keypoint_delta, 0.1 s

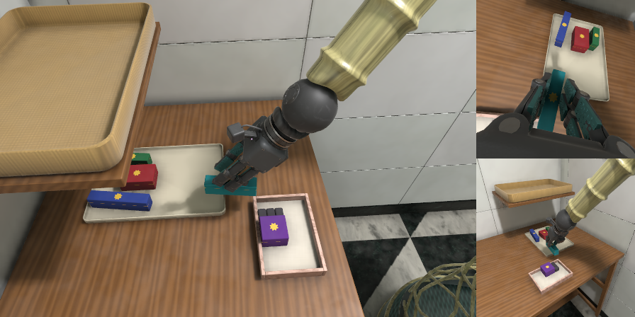R -27 499 400, -59 80 4, 6 0 100, 26. Camera 615, -1 75 67, 100 1 0

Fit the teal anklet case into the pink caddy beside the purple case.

R550504502504500498499500483
